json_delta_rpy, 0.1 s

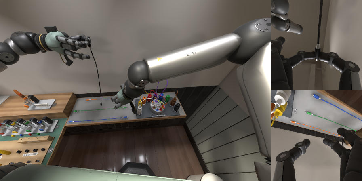R 473 113 1073, 41 33 -85, -64 77 -1, 29, tips 0 -24 145, 23 54 147, 0 23 146, -23 46 147. L 510 224 1380, 15 -99 0, 99 15 1, 4, tips 0 12 128, 23 -78 145, 0 -9 130, -23 -87 142. Base. Camera 135 9 1513, 69 6 -72, 8 -100 0

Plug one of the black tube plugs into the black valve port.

{"right": {"position": {"x": 0.2, "y": 10.4, "z": -7.9}, "grip": 0.24}, "left": {"position": {"x": -0.4, "y": 0.3, "z": -2.9}, "grip": 0.00}}
